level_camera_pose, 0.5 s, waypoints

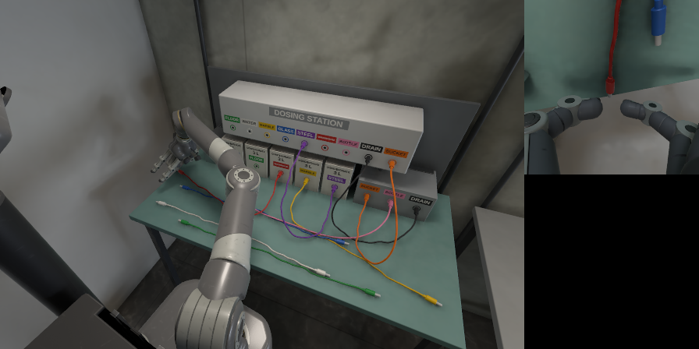R -389 759 979, -30 93 21, -67 -5 -74, 21, tips 0 -23 157, 30 125 157, 0 21 160, -30 125 157. Base. Camera 1648, -1 65 76, 100 2 0
R403690495470593521433495426021t500500500i500500500m500500500r500500500 B500500500

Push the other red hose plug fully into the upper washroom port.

R401695495470593521434496425021m500501500
